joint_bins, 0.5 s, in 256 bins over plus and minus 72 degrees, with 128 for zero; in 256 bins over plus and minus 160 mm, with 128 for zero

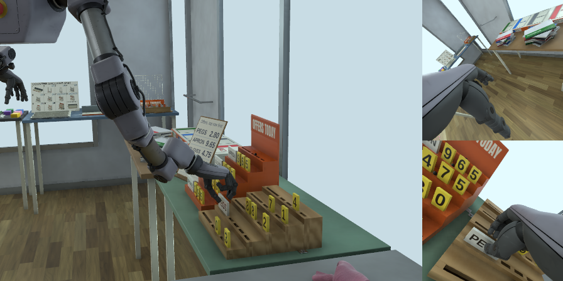R joints -31 25 76 -51 -41 117, 231 -558 88, 13 -25 -96, 46 -84 28, 20, tips 15 30 124, 22 65 125, 5 64 125, -11 40 66, -27 37 59. L joints 24 24 90 24 -77 0, 593 425 346, 0 0 -100, -100 0 0, 96, tips 15 12 123, 26 -105 124, 5 -106 125, -16 -106 122, -40 -102 103. Torso joints 715. Base. Camera -1168 -868 547, 95 24 -19, 24 -97 -2

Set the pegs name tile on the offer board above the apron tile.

130 127 123 124 130 131 45 128 130 128 128 125 128 128 125 128 128 128 128 128 128 128 128 128 128 128 128 128 255 128 128 128 128 128 128 128 128 128 128 128 128 128 128 128 128 128 128 128
